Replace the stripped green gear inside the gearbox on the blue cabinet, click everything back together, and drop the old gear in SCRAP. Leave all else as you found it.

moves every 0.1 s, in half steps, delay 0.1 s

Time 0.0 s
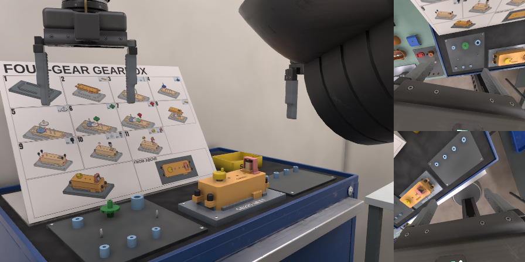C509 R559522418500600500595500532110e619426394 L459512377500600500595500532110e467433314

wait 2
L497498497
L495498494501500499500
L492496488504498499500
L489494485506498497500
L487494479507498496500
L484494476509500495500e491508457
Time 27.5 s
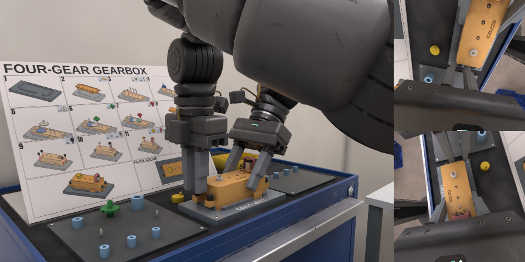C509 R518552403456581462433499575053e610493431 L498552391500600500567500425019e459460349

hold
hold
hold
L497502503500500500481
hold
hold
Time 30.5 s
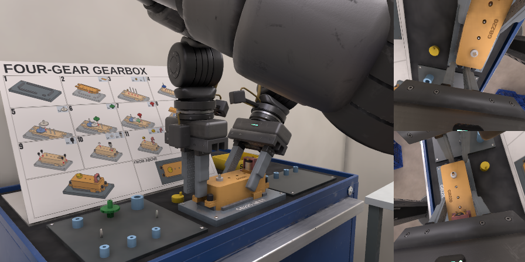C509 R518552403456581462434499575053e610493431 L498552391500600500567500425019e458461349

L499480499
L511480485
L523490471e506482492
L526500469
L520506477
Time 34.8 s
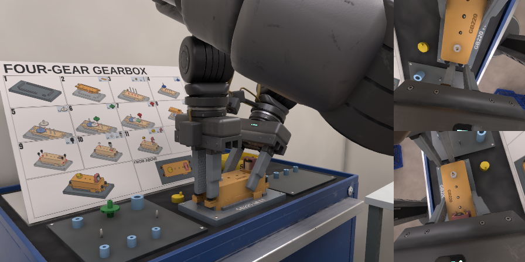C509 R518552403456581462434500575053e610493431 L503548385500600500567500425019e459457346

R500492500e497484497 L483430496e504460459
R500484500 L487444498e504468469
R500470500 L493468498
R500462500
R500454500
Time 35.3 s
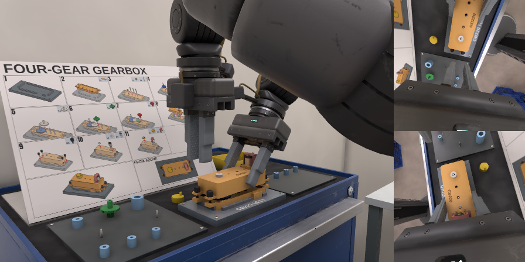C509 R518549403457582462434500575053e610488430 L500535384500600500567500425019e460450339

R500454500
R503462500 L500500500
R504472502
R514482506
R522488513
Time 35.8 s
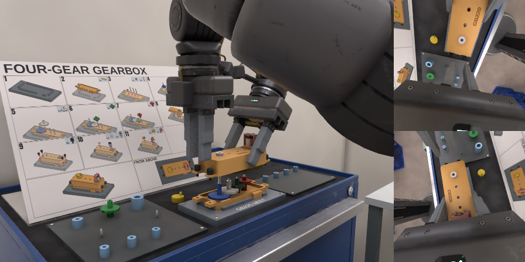C509 R518540403457582462434500575053e611483430 L500535384500600500567500425019e460450339

R533492522
R541496525
R547498531
R548500529
R548500529
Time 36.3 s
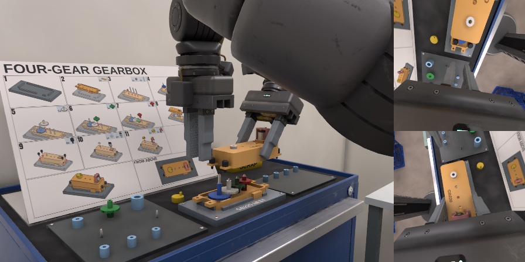C509 R527538408457582462434500575053e620483434 L500535384500600500567500425019e460450339

R548500529
R549500531
R549500531e547494514 L504500502
R548500529 L515500514
R548500529 L530500530
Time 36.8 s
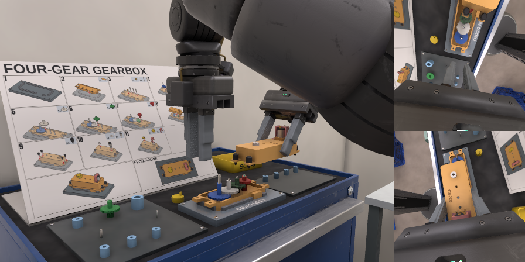C509 R538538416457582462434500575053e632483438 L500535384500600500567500425019e460450340

R548500529 L550498552
R549504531 L566498567
R547510531 L575502578
R544518528 L577510576e571494585
R533524522 L564528566
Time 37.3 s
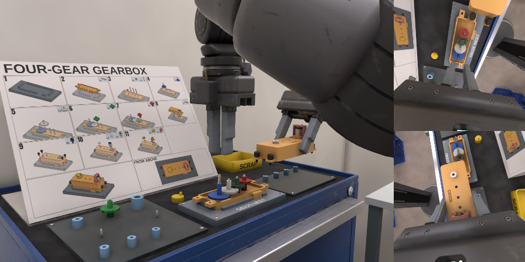C509 R549540423457582462434500575053e642484441 L513535398500600500567500425019e473448358

R523528514 L547546546
R511528506 L526552525
R503524503 L511546512
L503528503
R499504499 L500512500
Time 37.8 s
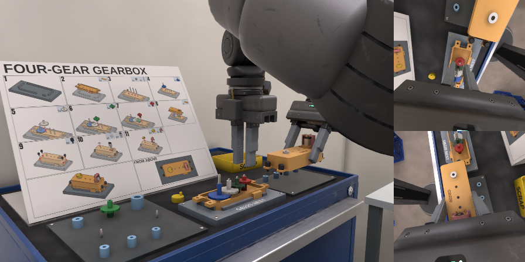C509 R553546426457582462434500575053e645488442 L521545407500600500567500425019e478454368

hold
hold
hold
L501500499
R502498496 L503498497
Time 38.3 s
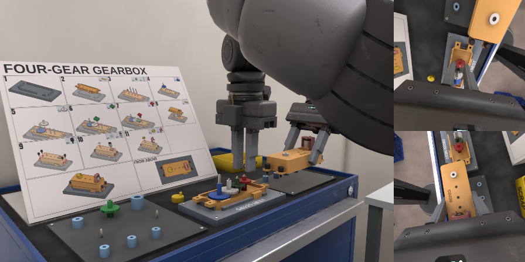C509 R553546425457582462434500575053e645488442 L521546407500600500567500425019e478454368

hold
hold
hold
hold
L500514500
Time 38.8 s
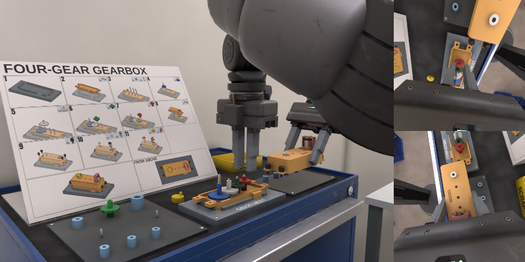C509 R553546425457582462434500575053e645488442 L522545407500600500567500425019e478454368

L500526500
L500528497
L500518500
hold
hold
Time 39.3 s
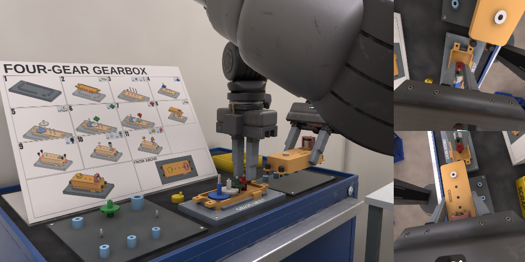C509 R553546425457582462434500575053e645488442 L522550407500600500567500425019e478457370

hold
L501500499500500500481
hold
hold
hold
hold
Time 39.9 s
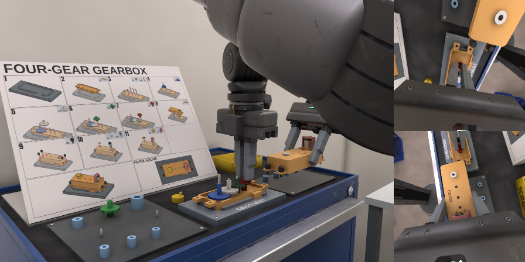C509 R553546425457582462434500575053e645488442 L522550406500600500567500425007e478457370

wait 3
L500490500
L499480499
L500466500e504474486
L500460500e507470483
L500460500
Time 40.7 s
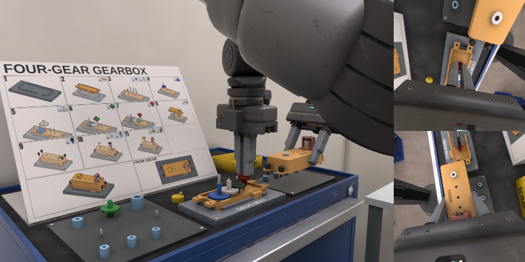C509 R553546425457582462434500575053e645488442 L522546406500600500567500425007e478453368

L499462501
L490468509
L479476522
L460488539
L446496554
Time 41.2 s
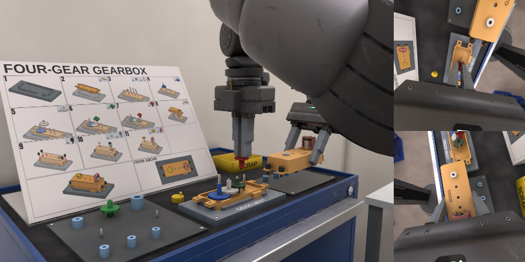C509 R553546425457582462434500575053e645488442 L519538409500600500567500425007e479450365

L443506556
L448516550
L464540535e500522518
L478562523
L490572509
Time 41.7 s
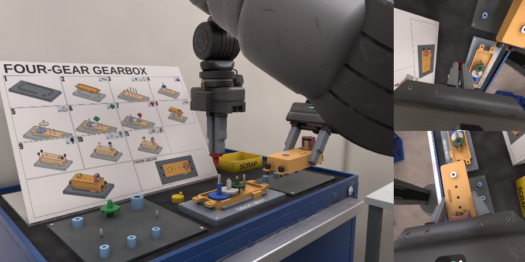C509 R553546425457582462434500575053e645488442 L508544420500600500566500425007e478455369

L496566504
L500548500
L501530499
hold
hold
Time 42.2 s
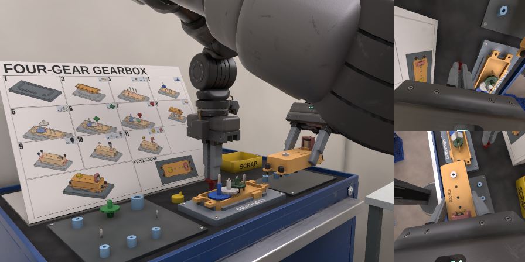C509 R553546425457582462434500575053e645488442 L507555421500600500567500425007e477462372

L500500500
hold
hold
L500498500500500500511
hold
hold
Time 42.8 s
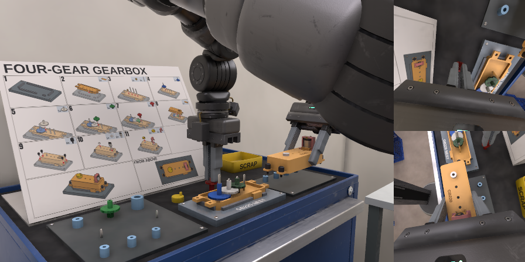C509 R553546425457582462434500575053e645488442 L507555421500600500567500425015e477462372

hold
L500490500
L500474500
L502454496
L506442489
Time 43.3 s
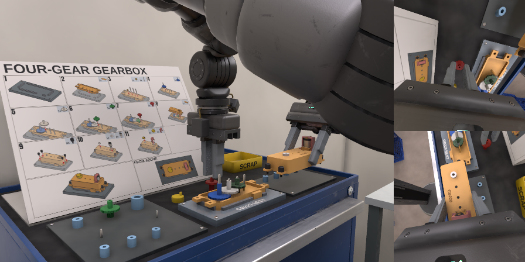C509 R553546425457582462434500575053e645488442 L507549421500600500567500425018e477459371

L517444474e503460476
L528462453e499466474
L539482436
L544496426
L540508434
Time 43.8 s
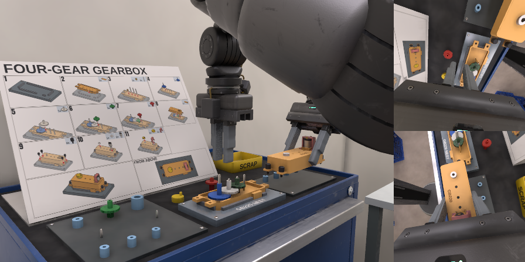C509 R553546425457582462434500575053e645488442 L514543410500600500567501425018e476453365

L529520452
L517530471
L508536488
L503532497
L500524500
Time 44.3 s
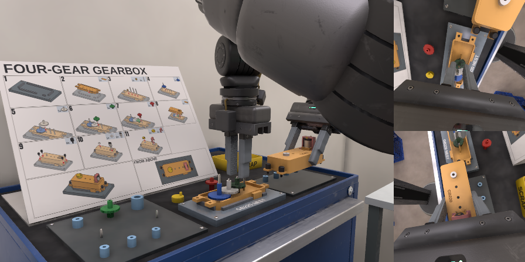C509 R553546425457582462434500575053e645488442 L518549403500600500567500425018e474456366

L500512500
hold
hold
L500500500500502500482
hold
hold
